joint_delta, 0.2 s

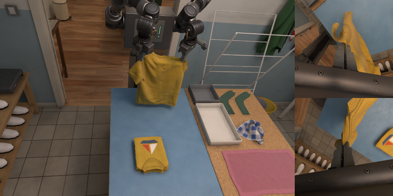R joints 139 -5 -140 70 -65 72 19, 543 -98 1260, -16 0 -99, 70 71 -12, 2. L joints 140 1 -141 75 -66 69 15, 541 150 1261, -17 0 -99, 70 -70 -12, 2. Torso joints 779. Base. Camera 1522 -244 1889, -71 16 -68, 11 99 11

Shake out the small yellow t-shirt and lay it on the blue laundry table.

R489510517477516423514501 L486501514468512431510499
